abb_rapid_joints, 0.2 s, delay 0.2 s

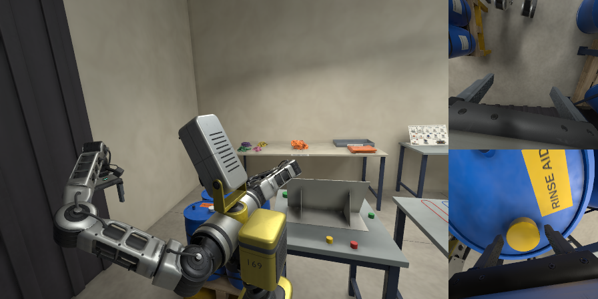R joints 67 117 -93 107 -87 65 -11, 195 -562 30, 0 0 -100, 2 -100 0, 80. L joints 122 28 -87 69 -68 116 -133, 469 168 385, 0 0 -100, 0 100 0, 110. Torso joints 413. Base. Camera -258 548 712, 48 -85 -21, -88 -48 -8
T_ROB_R: MoveAbsJ [66.8,116.7,-92.8,107.5,-86.8,64.7,-11.5], vmax, fine, tool0;
T_ROB_R: g_MoveTo 80.0;
T_ROB_L: MoveAbsJ [122.0,27.7,-87.4,69.0,-68.2,115.7,-133.0], vmax, fine, tool0;
T_ROB_L: g_MoveTo 110.0;
Set_torso [413.1];
Set_base [0.0,0.0,0.0];

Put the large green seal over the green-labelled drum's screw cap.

T_ROB_R: MoveAbsJ [67.4,117.3,-86.0,107.0,-84.6,71.9,-12.2], vmax, fine, tool0;
T_ROB_L: MoveAbsJ [122.0,27.5,-87.4,68.8,-68.2,115.7,-133.0], vmax, fine, tool0;
Set_base [0.1,0.0,0.0];
